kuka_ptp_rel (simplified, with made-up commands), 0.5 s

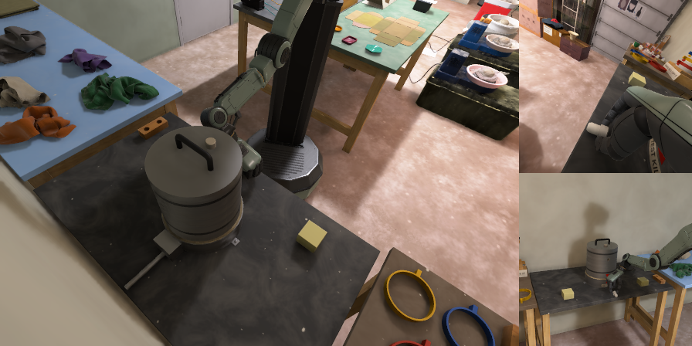R joints 28 35 44 38 -87 -89, 613 -138 23, -15 9 -98, 51 86 0, 10, tips 19 35 148, 21 75 150, 8 52 81, -13 48 72. Torso joints 668. Base. Camera 1261 -72 816, -63 -3 -78, -14 99 8

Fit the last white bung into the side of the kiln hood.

PTP_REL {A1 0.42, A2 -3.61, A3 12.77, A4 0.47, A5 -4.76, A6 9.30}
GRIP(0.0)
SET_middle({middle_x 0.1, middle_y 1.7, middle_z -3.3})
SET_ring({ring_x 0.0, ring_y 1.4, ring_z -3.4})
